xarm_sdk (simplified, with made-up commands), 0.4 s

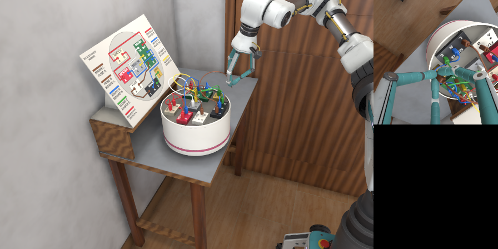R 526 -241 991, 24 -5 -97, 95 20 23, 4, tips 0 -4 197, 10 5 199, -9 4 199. Base. Camera 339 714 1553, 29 -73 -61, -94 -32 -7
arm.set_servo_cartesian([526.2, -240.8, 990.9, 166.8, 5.5, 100.5])
arm.set_gripper_position(20)
arm.move_thumb(0.0, -4.2, 197.3)
arm.move_index(10.1, 4.8, 198.7)
arm.move_middle(-9.1, 4.2, 198.5)
base.move(0.0, 0.0, 0.0)

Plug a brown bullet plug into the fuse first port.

arm.set_servo_cartesian([526.3, -149.6, 980.7, 155.7, 6.0, 57.3])
arm.set_gripper_position(25)
arm.move_thumb(0.0, -3.9, 197.2)
arm.move_index(-12.1, 0.1, 189.7)
arm.move_middle(12.7, 0.2, 189.5)
base.move(0.1, -0.1, 0.0)
